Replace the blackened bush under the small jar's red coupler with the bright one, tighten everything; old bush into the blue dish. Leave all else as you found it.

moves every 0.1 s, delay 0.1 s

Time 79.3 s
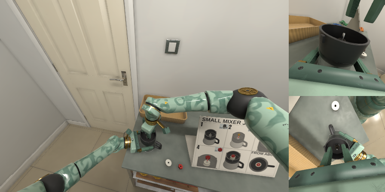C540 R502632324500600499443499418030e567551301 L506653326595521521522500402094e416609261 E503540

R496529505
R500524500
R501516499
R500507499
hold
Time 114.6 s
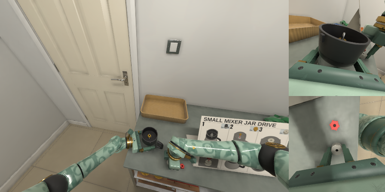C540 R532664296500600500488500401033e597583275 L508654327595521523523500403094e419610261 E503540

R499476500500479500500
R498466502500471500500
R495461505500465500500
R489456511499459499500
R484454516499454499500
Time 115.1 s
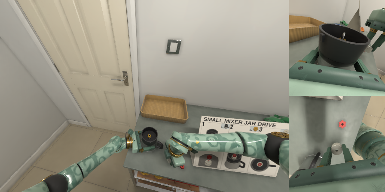C540 R531649297499600501534501406033e598570283 L508654327595521523523500403094e419610261 E503540

R480453520499452499500
R477456522500451500500
R472464528500451500500
R467474533500452499500
R464485536500452499500
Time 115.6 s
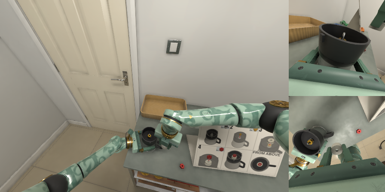C540 R519628310500600500594500465033e585550297 L508654327595521523523500403094e419610261 E503540

R463495536500453500500e457490515
R471507529500458500500e463501509
R480517521500464500500
R490519511501474500500
R497516503501484501500
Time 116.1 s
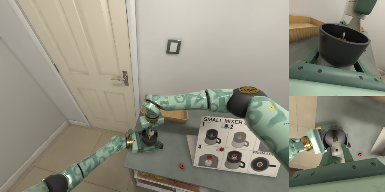C540 R504630324500600499592500538033e567550301 L508654327595521522523500403094e419610261 E503540

R501509500501492501500
R501503499
hold
hold
hold
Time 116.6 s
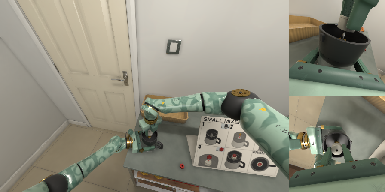C540 R504633325500600500588500548033e567551301 L508654327595521522523500403094e419610261 E503540

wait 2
R500505500
R500510500
R500512500
R501511500
R500510500
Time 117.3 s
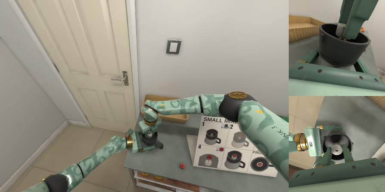C540 R504637325500600500588500547033e567553301 L508654327595521523523500403094e419610261 E503540

R500508499
R500506500
R500504500
R500502500
hold
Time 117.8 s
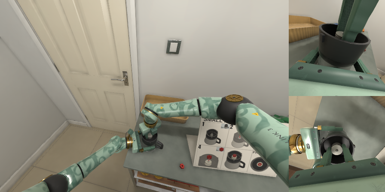C540 R504641325500600500588500548033e566555301 L508654327595521523523500403094e419610261 E503540

hold
R500502499
R500504499500504500500
R500504500500522500500
R500502500499542500500
R500502500500554500500
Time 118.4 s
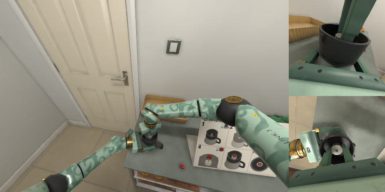C540 R504641325499600500598501519033e566558300 L508654327595521522523500403094e419610261 E503540

R500502500500558500500e503515496
R500502500500559500500
R500502500500558500500
R500502500500558500500
R500503500500559500500e502516494
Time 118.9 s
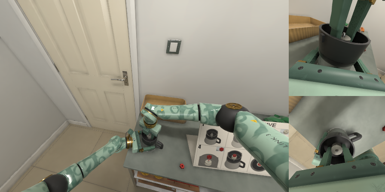C540 R504641325500600500566500425033e567564298 L508654327595521522523500403094e419610261 E503540

R500503500500559501500
R500502499501558501500
R500502499501559500500
R500502500500559500500
R500502499501558500500
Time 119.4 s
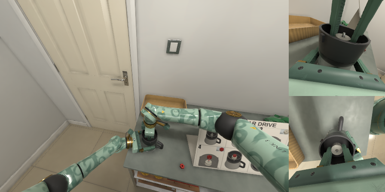C540 R504641325500600499468499405033e568571295 L508654327595521522523500403094e419610261 E503540

R500502499501558500500e501506497
R500502500501559500500e501503498
R500502499501559500500e500502499
R500502499501558500500e500500500
R500502499500558500500e500499500
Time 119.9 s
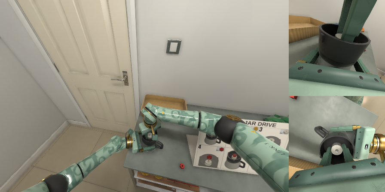C540 R504641325500600500400500490033e568572294 L508654327595521522523500403094e419610261 E503540

R500502499500558500500e500501499
R500501499500559500500e500501499
R500501499500559500500e500500500
R500501499500559500500e500502499
R500501499501558500500e500503499
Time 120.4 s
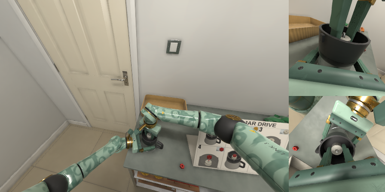C540 R504641325500600499442501582033e568573294 L508654327595521522523500403094e419610261 E503540

R500501499501558500500e500501500
R500501500501557501500e500499501
R500501500501553501500
R500501500501534500500e500502499
R500501500501513500510
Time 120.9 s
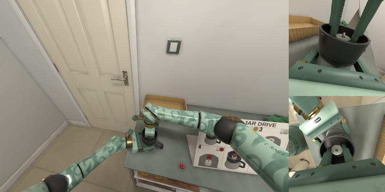C540 R504641325500600499518501598033e568573294 L508654327595521522523500403094e419610261 E503540

hold
hold
R500499500500500500500
R500499500500496500500
R500499500500478500500
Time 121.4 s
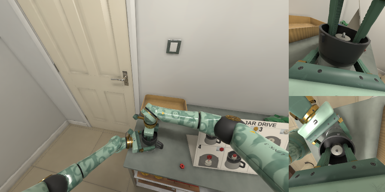C540 R504642325500600500518500598043e568573294 L508654327595521522523500403094e419610261 E503540

R500499500500457500500
R500499500500446500500
R500499499500443500500
R500499499500442499500
R500499500500442499500
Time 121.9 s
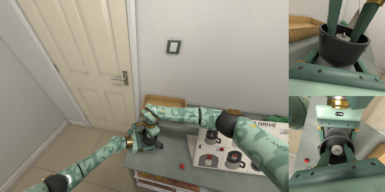C540 R504642324500600500433500574043e568566297 L508654327595521522523500403094e419610261 E503540

R500499500499442500500
R500499500499443500500
R500499500500443500500
R500499500500443500500
R500499500500442500500
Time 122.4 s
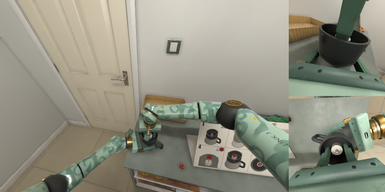C540 R504641325500600500402500480043e566559300 L508654327595521522523500403094e419610261 E503540

R500500500499442500500
R500500499499442499500
R500499500500442500500
R500499500500443500500
R500500500500443500500
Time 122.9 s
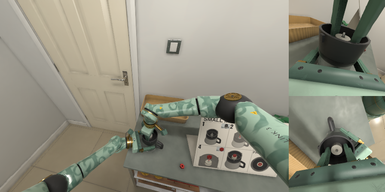C540 R504641325500600500469500405043e564553301 L508654327595521522523500403094e419610261 E503540

R500500500500442500500
R500500500499442500500
R501499500499442499500
R500499500500442499500
R500500499500443500500
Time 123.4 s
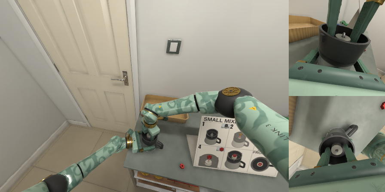C540 R504641325500600500567500425043e562548302 L508654327595521522523500403094e419610261 E503540

R500500500500442500500
R500500500499442500500
R500499500499442499500
R500499500500444499500
R500500500500448500500
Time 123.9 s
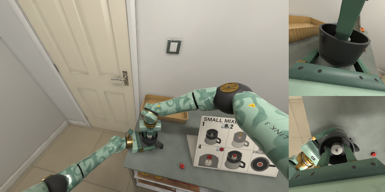C540 R504641325500600500596500529043e559545303 L508654327595521522523500403094e419610261 E503540

R500500499500467500500
R500499500500487500500
hold
hold
R500500500500500500460
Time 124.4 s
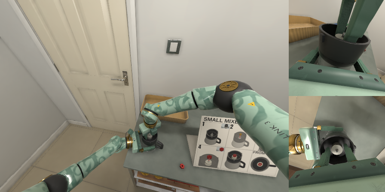C540 R504641325500600500588500548043e559544303 L508654327595521522523500403094e419610261 E503540

R500500500500500500460
R501500499500500500466
hold
R500500499500504500500
R500500499500523500500
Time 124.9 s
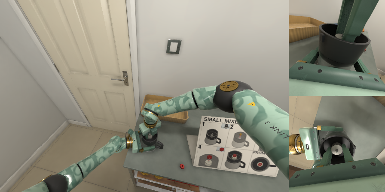C540 R504641325500600500589500546033e559544303 L508654327595521522523500403094e419610261 E503540

R500500499500543500500
R500500499500554500500
R500500500500558500500
R500500500500558500500
R500500500501558500500
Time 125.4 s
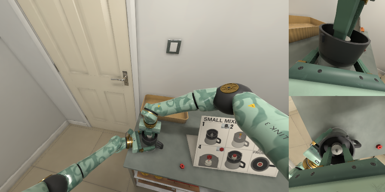C540 R504641325500600499591500458033e560546303 L508654327595521522523500403094e419610261 E503540

R500500500501558500500e507510498
R500500499501558501500
R500500499501558501500
R500501500501558501500
R500501500501558501500 L500500500
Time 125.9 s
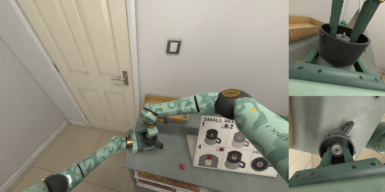C540 R504641325500600499509499400033e563551302 L508654327595521522523500403094e419610261 E503540

R500501500501558501500
R500501500501558500500
R500501500501558500500
R500501500501558500500
R500501500501558500500
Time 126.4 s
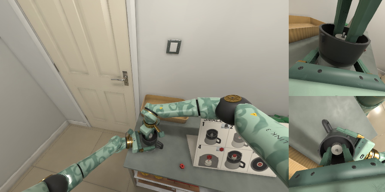C540 R504642325500600499418499443033e566557300 L508654327595521522523500403094e419610261 E503540

R500500499501557500500
R500500499501557499500
R500501499501558499500
R500501499500558500500
R501501500500558500500
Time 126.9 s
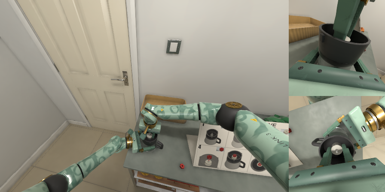C540 R504642325500600500409500542033e567563298 L508654327595521522523500403094e419610261 E503540

R500501499500558500500
R500501499500558500500
R500501499500557500500
R500501499500556500500
R500501499500553501500
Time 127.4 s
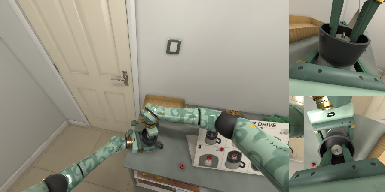C540 R504642325500600500490500600033e568570296 L508654327595521522523500403094e419610261 E503540

R500500499501534501500
R500500499501513500510
hold
R500500500
hold
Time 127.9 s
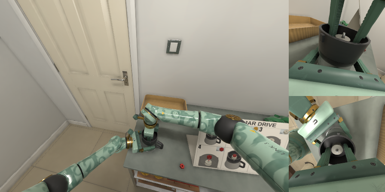C540 R504642324500600500520500598043e568572294 L508654327595521523523500403094e419610261 E503540

R500500500500496500500
R500500500500478500500
R499499500499457500500
R500499500499445500500
R500499500500443500500
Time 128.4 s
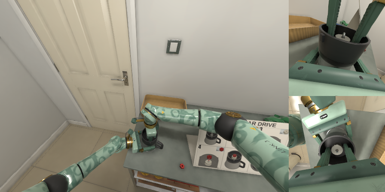C540 R504642325500600500460500591043e568569296 L508654327595521523523500403094e419610261 E503540

R500500500500443500500
R500500499500442500500
R500500499500442499500
R500499500500442499500
R500499500499443500500
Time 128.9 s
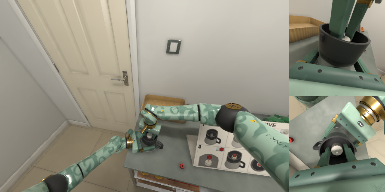C540 R504642325500600500402500521043e567561299 L508654327595521523523500403094e419610261 E503540

R501499500499443500500
R501499500500443500500
R500499500500442500500
R499500500500442500500
R500500500500442500500
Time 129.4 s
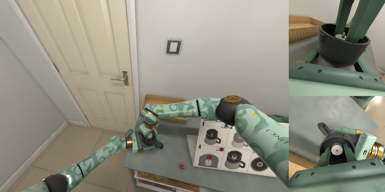C540 R504642325500600500433500426043e565555301 L508654327595521523523500403094e419610261 E503540

R501500500500442499500
R500499500499443499500
R499499500499443500500
R500499499499442500500
R501500499500442500500
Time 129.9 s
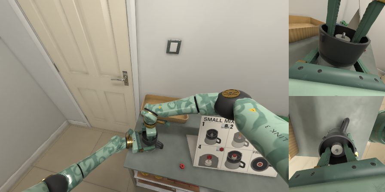C540 R504642325500600500530500405043e562550302 L508654327595521523523500403094e419610261 E503540

R500500500500442500500
R500500500500442500500
R500499500500443499500
R500499500500443499500
R500499499499442499500
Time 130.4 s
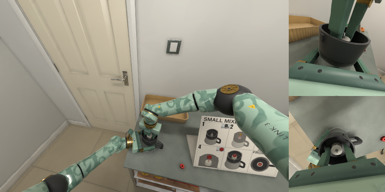C540 R504642325500600500598500478043e560546303 L508654327595521522523500403094e419610261 E503540

R500499499499443500500
R500500500499448500500
R500500500500467500500
R500500500500487500500
hold
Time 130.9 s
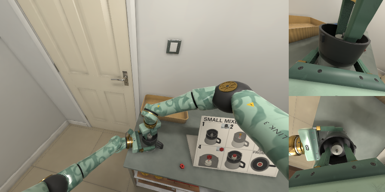C540 R504642325500600500588500548043e559544303 L508654327595521523523500403094e419610261 E503540

hold
R500499500500500500460
R500499500500500500460
R500499499500500500467
hold
R500499500500504500500
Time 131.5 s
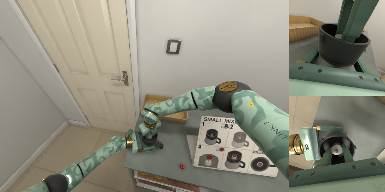C540 R504642325500600500588500548033e559544303 L508654327595521523523500403094e419610261 E503540

R500499500500523500500
R500499500501543500500
R500499500501554500500
R500499500501557500500
R500499499500558500500
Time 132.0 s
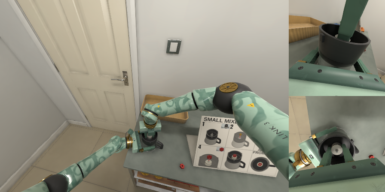C540 R504642325500600500599500488033e560546302 L508654327595521522523500403094e419610261 E503540

R500499499500557500500e506509499
R500499499501557500500
R501499500501558500500
R500499500500558501500
R500499500501558501500
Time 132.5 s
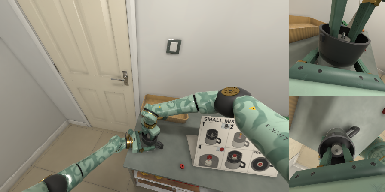C540 R504642325500600500539500408033e562550302 L508654327595521522523500403094e419610261 E503540

R500499499501558500500
R500499499501558500500
R500499500501558500500
R500499500501558500500
R500499500501558500500
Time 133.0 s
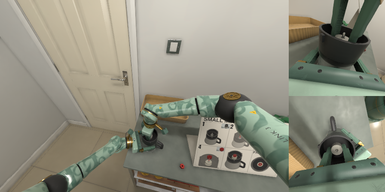C540 R504642325500600499440500420033e565555301 L508653327595520523523501403094e419610261 E503540

R500499499501557500500
R500499499501557500500
R500499499501558500500
R500499499501558500500
R500499499501558500500
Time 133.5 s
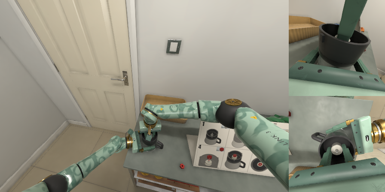C540 R504642325500600500401500512033e567561299 L508653326595520522523500403094e419610261 E503540

R500499499501558500500
R500499499500558500500
R500499499500557500500
R500499499500557500500
R500499499500557501500
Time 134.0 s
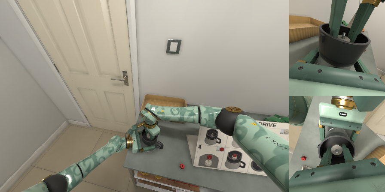C540 R504642325500600500461500592033e568568296 L508654326595521522523500403094e419610261 E503540

R500499499501553501500
R500499500501533500500
R500499500500513500510
hold
hold
